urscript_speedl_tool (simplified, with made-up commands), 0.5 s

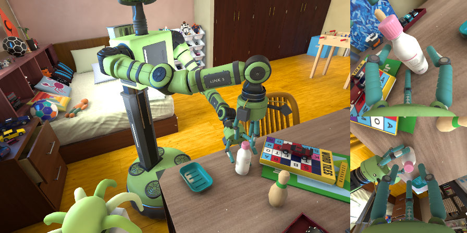R 204 394 471, 0 100 -1, 28 -1 -96, 50. L 214 501 473, 8 27 -96, -100 0 -9, 83. Camera 557, -5 53 85, 100 9 0

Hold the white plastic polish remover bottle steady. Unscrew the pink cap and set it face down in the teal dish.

right: speedl(in_tool([-0.001, 0.001, 0.044, 0.00, 0.00, 0.04]), a=5)
right: rq_move(131)
left: speedl(in_tool([-0.010, 0.001, 0.011, 0.01, -0.01, 0.01]), a=5)
left: rq_move(84)
